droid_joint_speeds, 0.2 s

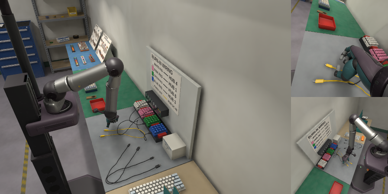R joints 19 69 13 120 -74 -28 4, 339 109 858, -21 12 -97, 51 86 0, 11, tips 18 29 106, 17 65 108, 7 44 74, -10 40 66, -22 39 59. Torso joints 855. Base. Camera 150 -1076 1838, 31 78 -54, 92 -38 -2

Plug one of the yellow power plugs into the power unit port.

[-0.06, 0.27, -0.06, -0.19, -0.02, 0.01, -0.15, 0.89, 0.000, 0.000, 0.000, 0.000, 0.000, 0.000, 0.000, 0.000, 0.000, 0.000, 0.000, 0.000, 0.000, 0.000, 0.000, 0.000, 0.000, 0.000, 0.00]
